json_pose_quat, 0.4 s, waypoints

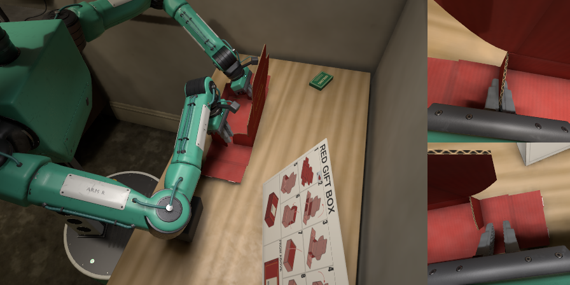R 581 36 107, 35 -10 -93, -27 -96 1, 16. L 685 301 24, 55 -14 -82, -26 -97 0, 2. Base. Camera 618 -581 905, -9 59 -80, 100 3 -8
{"right": {"position": [0.581, 0.036, 0.107], "rotation": [0.028, 0.974, -0.132, 0.183], "gripper": 0.016}, "left": {"position": [0.685, 0.301, 0.024], "rotation": [0.038, 0.946, -0.123, 0.297], "gripper": 0.002}, "base": [0.000, 0.000, 0.000]}

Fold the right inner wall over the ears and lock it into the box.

{"right": {"position": [0.574, -0.068, 0.080], "rotation": [0.016, 0.989, -0.132, 0.063]}, "left": {"position": [0.685, 0.301, 0.017], "rotation": [0.036, 0.946, -0.121, 0.300], "gripper": 0.000}}
